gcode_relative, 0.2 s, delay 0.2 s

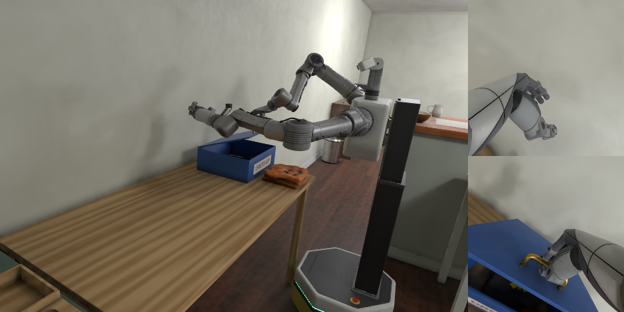R 616 105 1044, 12 0 -99, 99 -1 12, 0, tips 17 43 133, 27 54 136, 6 51 133, -11 55 130. L 761 427 1178, 56 -82 10, -81 -57 -14, 57, tips 13 -14 134, 25 -87 135, 6 -87 135, -11 -88 131. Base. Camera -85 1692 1426, 44 -84 -31, -87 -48 7

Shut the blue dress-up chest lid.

T1 G91 G1 X-5.9 Y0.4 Z-15.7 A-0.2 B-0.9 C-0.1 S0.0
T1 M100 (index) 0.7 2.3 1.0
